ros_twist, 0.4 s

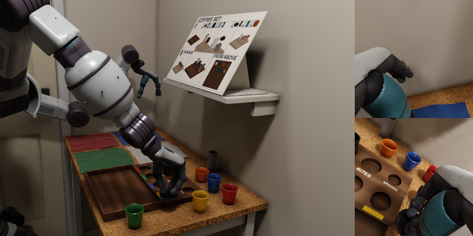R 397 -743 88, -1 0 -100, 95 -31 -1, 6, tips 22 43 153, 30 71 154, 6 68 155. L 839 -112 264, 0 0 -100, -100 0 0, 119, tips 21 13 152, 30 -130 154, 6 -130 154. Base. Camera -231 -1388 570, 69 68 -26, 71 -71 4

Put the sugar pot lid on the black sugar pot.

right_twist: {linear: {x: 0.119, y: 0.121, z: 0.050}, angular: {x: 0.00, y: 0.00, z: 0.00}}
right_gripper: {position: 0.000}
right_thumb: {thumb_x: 0.000, thumb_y: 0.000, thumb_z: 0.000}
right_index: {index_x: 0.000, index_y: 0.000, index_z: 0.000}
right_middle: {middle_x: -0.001, middle_y: 0.000, middle_z: -0.003}
left_twist: {linear: {x: 0.000, y: 0.000, z: 0.000}, angular: {x: 0.00, y: 0.00, z: 0.00}}
left_gripper: {position: 0.119}
left_thumb: {thumb_x: 0.000, thumb_y: 0.000, thumb_z: 0.000}
left_index: {index_x: 0.000, index_y: 0.000, index_z: 0.000}
left_middle: {middle_x: 0.000, middle_y: 0.000, middle_z: 0.000}
cmd_vel: {linear: {x: 0.000, y: 0.000}, angular: {z: 0.000}}
